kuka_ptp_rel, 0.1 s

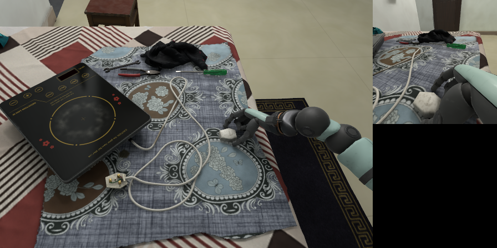R joints 67 -14 110 -28 -47 60, 284 -311 11, 61 13 -78, 11 -99 -8, 36, tips 15 11 125, 24 82 125, 5 43 74, -11 40 66, -27 38 60. Torso joints 38. Camera 500 118 635, -10 -60 -79, -99 9 6

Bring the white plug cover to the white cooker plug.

PTP_REL {A1 0.04, A2 -0.02, A3 0.03, A4 -0.05, A5 -0.01, A6 0.01}
GRIP(36.1)
